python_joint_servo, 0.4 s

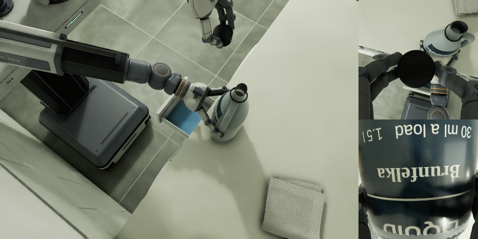R joints -31 73 154 -102 -21 17, 753 158 1000, 96 17 -20, -18 98 -1, 126, tips 0 -72 146, 12 73 146, -12 73 146. L joints 3 116 111 -5 -86 99, 647 223 1238, 48 12 -87, 22 -98 -1, 38, tips 0 26 145, 12 -28 146, -12 -31 146. Torso joints 711. Camera 806 -176 1777, -20 28 -94, 81 59 0
right.servo_j([-0.549, 1.269, 0.154, -1.782, -0.374, 0.296])
right.gripper.move(0.126)
right.move_thumb(0.000, -0.072, 0.146)
right.move_index(0.012, 0.073, 0.146)
right.move_middle(-0.012, 0.073, 0.146)
left.servo_j([0.051, 2.017, 0.111, -0.092, -1.502, 1.722])
left.gripper.move(0.038)
left.move_thumb(0.000, 0.026, 0.145)
left.move_index(0.012, -0.028, 0.146)
left.move_middle(-0.012, -0.031, 0.146)
torso.move(0.711)

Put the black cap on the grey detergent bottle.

right.servo_j([-0.549, 1.266, 0.154, -1.780, -0.374, 0.295])
right.gripper.move(0.114)
right.move_thumb(0.000, -0.040, 0.152)
right.move_index(0.012, 0.044, 0.151)
right.move_middle(-0.012, 0.044, 0.152)
left.servo_j([-0.155, 1.954, 0.167, -0.370, -1.573, 2.298])
left.gripper.move(0.024)
left.move_thumb(0.000, -0.001, 0.135)
left.move_index(0.012, -0.005, 0.139)
left.move_middle(-0.012, -0.010, 0.140)
